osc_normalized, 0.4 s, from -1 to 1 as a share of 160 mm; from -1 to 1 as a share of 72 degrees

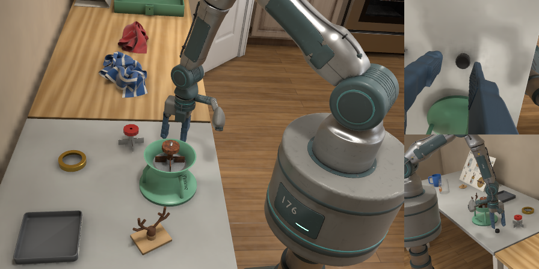R 157 -485 47, 1 -1 -100, -58 81 -1, 47. Base. Camera 870 352 920, -55 -57 -61, -77 63 10

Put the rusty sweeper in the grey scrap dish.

[0.021, 0.027, 0.571, 0.002, 0.002, -0.003, -0.05, 0.000, 0.000, 0.000]
